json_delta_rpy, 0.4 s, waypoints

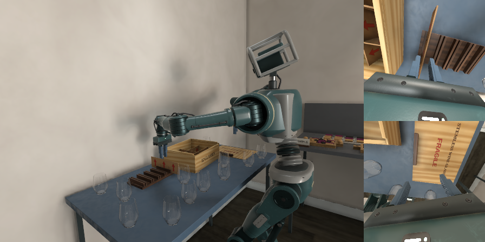R 339 -235 979, 1 1 -100, 34 -94 0, 76. L 551 277 905, 0 0 -100, -2 100 0, 22. Base. Camera -281 1076 1281, 64 -75 -15, -77 -64 -4

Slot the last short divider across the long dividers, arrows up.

{"right": {"position": {"x": -0.1, "y": -0.2, "z": -0.4}}, "left": {"position": {"x": 0.0, "y": -0.7, "z": -37.0}, "rotation": {"roll": 0.0, "pitch": -0.2, "yaw": 0.1}}, "base": {"forward": -0.1, "left": 0.0, "turn_left": 0.0}}
